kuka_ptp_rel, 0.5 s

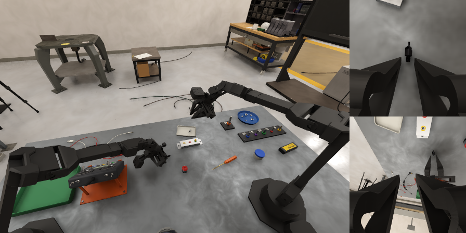R joints 25 5 93 33 61 -83, 432 -188 218, 14 59 -80, -97 -6 -21, 22. L joints 58 36 83 12 32 158, 356 -37 13, 17 -47 -87, -95 -32 -1, 18. Camera -77 -14 676, 74 -13 -66, -17 -99 0

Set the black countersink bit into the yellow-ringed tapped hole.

R: GRIP(21.3)
L: PTP_REL {A1 0.00, A2 0.10, A3 -0.24, A4 -0.09, A5 0.00, A6 0.11}
L: GRIP(0.0)
